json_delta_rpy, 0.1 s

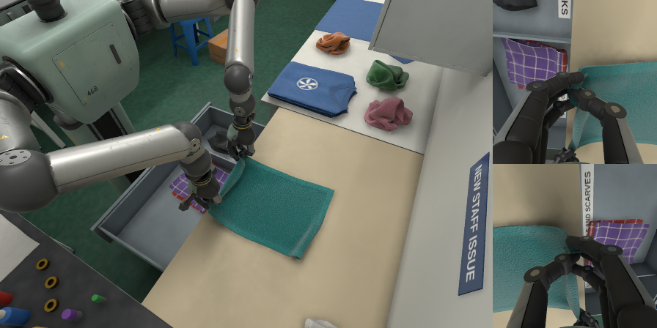R 508 -85 853, -5 5 -100, -100 0 5, 0, tips 0 -3 142, 23 -3 142, 0 15 149, -23 -3 142. L 505 121 855, -6 -5 -100, 100 0 -6, 1, tips 0 3 142, 23 2 142, 0 -15 149, -23 -3 144. Base. Camera 832 -357 1592, -32 49 -81, 87 49 -4

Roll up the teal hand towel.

{"right": {"position": {"x": -2.7, "y": 0.5, "z": -1.7}, "rotation": {"roll": 0.0, "pitch": 1.5, "yaw": 0.5}}, "left": {"position": {"x": -1.6, "y": 0.4, "z": -2.0}, "rotation": {"roll": 0.0, "pitch": 1.2, "yaw": 0.1}, "grip": 0.00}}
